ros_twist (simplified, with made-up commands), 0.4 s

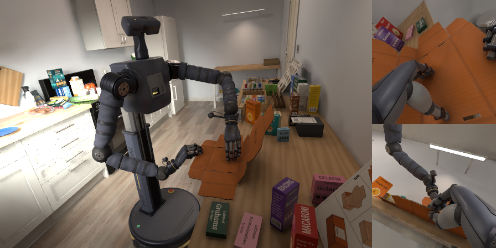R 369 -39 865, 71 68 -15, 11 10 99, 0, tips 15 44 122, 19 58 126, 4 60 123, -13 58 123, -27 58 110. L 520 -13 875, 2 -2 -100, -36 93 -3, 94, tips 14 10 124, 21 -99 126, 5 -101 125, -13 -100 122, -28 -101 104. Base. Camera 842 -834 1401, -52 77 -38, 85 52 -10

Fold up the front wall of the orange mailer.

right_twist: {linear: {x: 0.007, y: -0.002, z: 0.060}, angular: {x: -0.02, y: 0.08, z: 0.17}}
right_gripper: {position: 0.008}
right_thumb: {thumb_x: -0.001, thumb_y: -0.011, thumb_z: 0.001}
right_index: {index_x: -0.004, index_y: 0.012, index_z: 0.000}
right_middle: {middle_x: 0.000, middle_y: 0.010, middle_z: 0.001}
right_ring: {ring_x: 0.000, ring_y: 0.012, ring_z: 0.000}
right_little: {little_x: 0.000, little_y: 0.012, little_z: 0.000}
left_twist: {linear: {x: 0.001, y: 0.001, z: 0.000}, angular: {x: -0.01, y: 0.00, z: 0.02}}
left_gripper: {position: 0.077}
left_thumb: {thumb_x: 0.001, thumb_y: -0.029, thumb_z: 0.001}
left_index: {index_x: 0.000, index_y: 0.015, index_z: 0.002}
left_middle: {middle_x: 0.000, middle_y: 0.008, middle_z: 0.000}
left_ring: {ring_x: 0.000, ring_y: 0.000, ring_z: 0.000}
left_little: {little_x: 0.000, little_y: 0.000, little_z: 0.000}
cmd_vel: {linear: {x: 0.000, y: 0.000}, angular: {z: 0.000}}
